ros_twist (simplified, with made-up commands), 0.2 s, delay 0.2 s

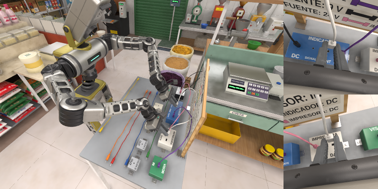R 621 -155 133, 68 1 -73, 1 -100 0, 15. L 620 68 129, 70 0 -72, 1 -100 0, 15. Base. Camera 638 -545 747, -28 67 -69, 92 39 1

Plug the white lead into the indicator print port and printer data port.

right_twist: {linear: {x: 0.001, y: -0.001, z: -0.044}, angular: {x: 0.00, y: 0.00, z: 0.00}}
right_gripper: {position: 0.000}
left_twist: {linear: {x: 0.000, y: -0.002, z: -0.048}, angular: {x: 0.00, y: 0.00, z: 0.00}}
left_gripper: {position: 0.000}
cmd_vel: {linear: {x: 0.000, y: 0.000}, angular: {z: 0.00}}
